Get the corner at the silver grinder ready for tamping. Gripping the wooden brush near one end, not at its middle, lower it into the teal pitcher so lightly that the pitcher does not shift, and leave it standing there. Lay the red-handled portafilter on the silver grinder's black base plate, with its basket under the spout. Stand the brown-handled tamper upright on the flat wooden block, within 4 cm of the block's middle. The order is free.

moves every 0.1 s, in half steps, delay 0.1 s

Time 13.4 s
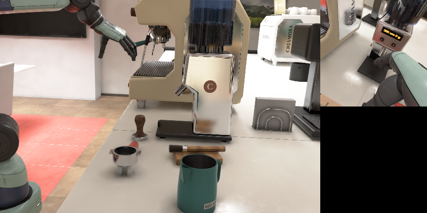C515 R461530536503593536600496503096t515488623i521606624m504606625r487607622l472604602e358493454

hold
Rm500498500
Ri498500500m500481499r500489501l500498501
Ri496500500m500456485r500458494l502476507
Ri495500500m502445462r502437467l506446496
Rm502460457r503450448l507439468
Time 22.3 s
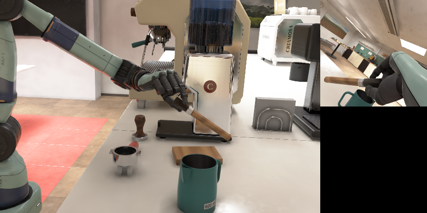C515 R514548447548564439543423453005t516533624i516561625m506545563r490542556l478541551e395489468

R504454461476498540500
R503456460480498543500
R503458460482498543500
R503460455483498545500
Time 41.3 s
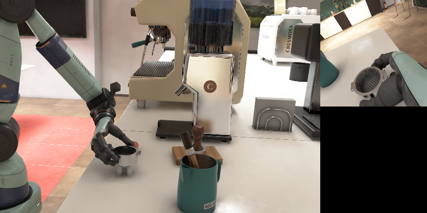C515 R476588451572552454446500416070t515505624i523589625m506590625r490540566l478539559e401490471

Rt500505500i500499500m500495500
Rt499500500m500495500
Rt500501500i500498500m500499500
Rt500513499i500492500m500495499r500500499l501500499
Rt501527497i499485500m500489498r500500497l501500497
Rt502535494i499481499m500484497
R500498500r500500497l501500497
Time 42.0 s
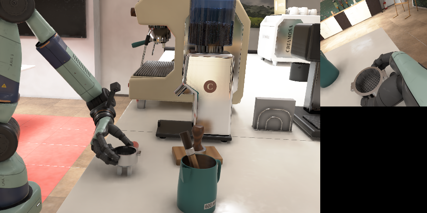C515 R476588451572552454446500416062t515509624i523587625m506586625r490540564l479539557e401490471

R500480500500498500500t502535493i499480498m500483497r500500497l501500498
R499460503500494500500r500500497l500500498
R503436519500484500500r500500497l500500498
R511428537501472502500
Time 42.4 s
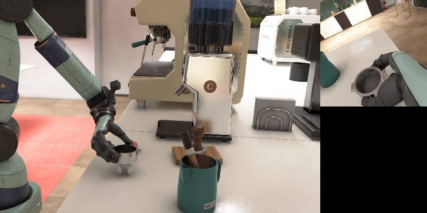C515 R476584452573552455448500415061t512510624i524586625m507586625r490540561l479539555e395489469

R518436559501462502500t509534493m499482496r500501497l500501498
R521456568501456502500t511534493l500501498
R523472576499454503500
R524480578499454503500t510535493r499501499l500501499
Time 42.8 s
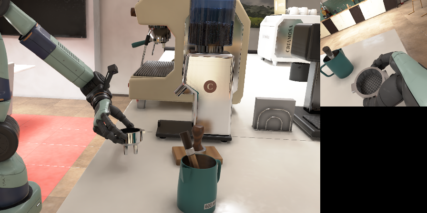C515 R480574462580553472468499405061t512510624i524586625m507586625r491541558l479540552e384489465

R526480579499454503500
R526482579501454502500
R525484577502454504500t509535493r500501499l500501499
R525486577502452504500
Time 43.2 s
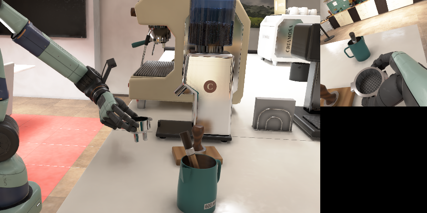C515 R484572475584554492492498400061t514509624i524586625m507585625r490541557l478541551e381489464

R526488579499452503500
R526492579499452503500
R526494579499454503500
R528496578499454503500
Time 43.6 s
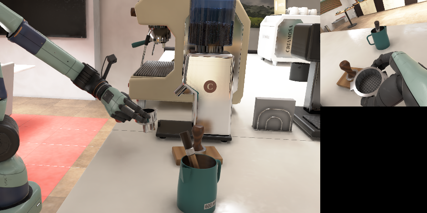C515 R489570492581556518524497403061t515509624i524586625m507585625r490542556l478542551e378489462

R530496577499454503500
R530498577499454503500
R530500577499454503500
R531502579499454503500
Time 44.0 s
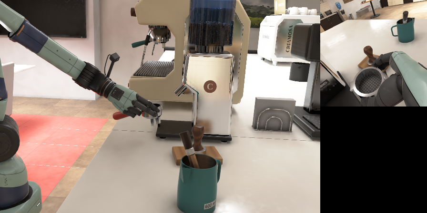C515 R493570504574557536546496412061t516509624i524586625m507585625r490542556l478542551e379489463

R531504579499454503500
R531504579499454503500
R529506575499456503500
R528506569499458503500
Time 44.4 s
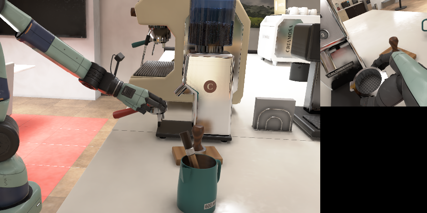C515 R498571519560559554569495428061t516509625i524586625m507585625r490542556l478542551e384489465

R522504554499468503500
R518502538499476503500
R510500519
hold
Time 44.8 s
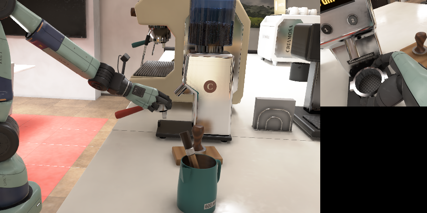C515 R501572531547560565583495444061t516509625i524586625m507585625r490542556l478542551e389489467

hold
hold
R519508501
R538516503497500504500
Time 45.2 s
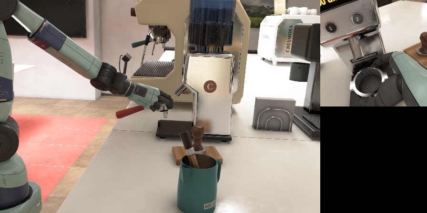C515 R502572532545560566584495446061t516509625i524586625m507585625r490542556l478542551e390489468

R561526504497502506500
R568528504497502506500
R566532505497502506500
R556532504
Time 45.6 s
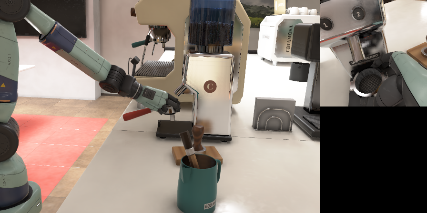C515 R512577533544562565584497446061t516509625i524586625m506585625r490542556l478542551e402491472

R538528503497502504500e542512523
R522522499
R507512501
hold
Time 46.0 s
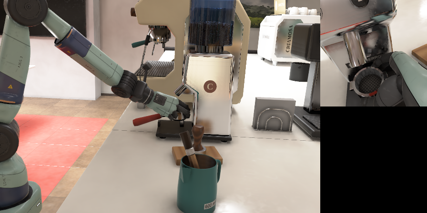C515 R518582534543564563584497445061t516509625i524586625m506585625r490542556l478542551e408493475

hold
R500502500500500500500t504527496i498486499m499488498r500501500
R500504500t501509500i499495500m500496500
Rt500499500i500501500m500501500r500499500
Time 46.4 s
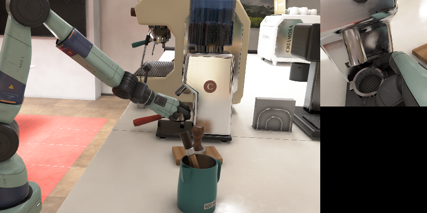C515 R518582534544564563584496445062t517508625i523586625m506585625r490543556l478542551e409493475

Rt500497500i501503500m500503500r500499500
Rt500496500i500505500m500505500
R499500498t499491499i500509500m500509500r500499504l500498504
R493488490t499494500i500505500m500505500r500499503l500499503
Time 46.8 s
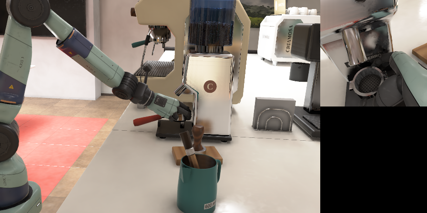C515 R518583533544564563584497445073t516503624i524592625m506591625r490541557l478541551e409493475

R485472481t499497500i500501500r500499507l501498505
R474448464t499501500i500498500
R465430451i500498500l500500502
R458416438r500500502l500500502
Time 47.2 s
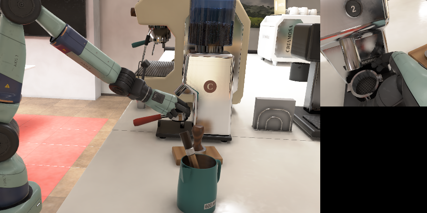C515 R515575528544564563584497445077t515500624i524593625m506593625r490540564l479539556e400490472

R454410436t500501500r500500502
R455414438r500500502l500500502
R460420442l500500502
R469438455
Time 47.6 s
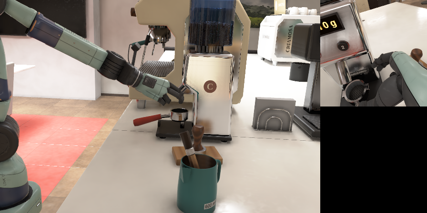C515 R508561518544564563584497445076t515501624i524592625m506593625r490540566l478540558e385489466

R477456469
R487478484
hold
R499498498
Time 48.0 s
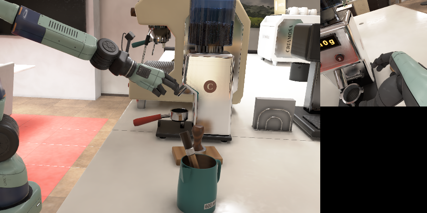C515 R504554513544564563584497445076t515501624i524592625m506593625r490540566l478539559e375489461

R500500500
hold
hold
hold
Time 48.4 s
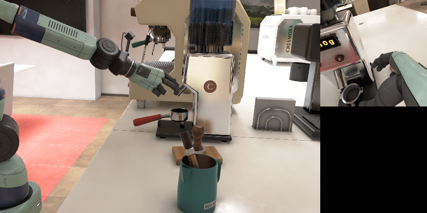C515 R504554513544564563584497445076t515501624i524592625m506593625r490540566l478539559e375489461

hold
hold
hold
hold
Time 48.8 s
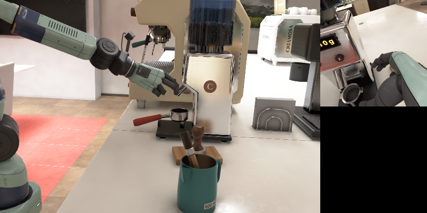C515 R504554513544564563584497445076t515501624i524592625m506593625r490540566l478539559e375489461

hold
hold
hold
hold
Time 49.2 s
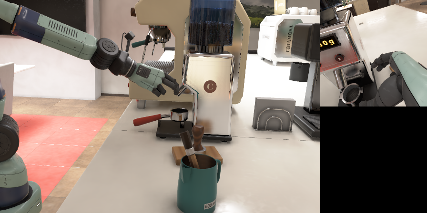C515 R504554513544564563584497445076t515501624i524592625m506593625r490540566l478539559e375489461

done
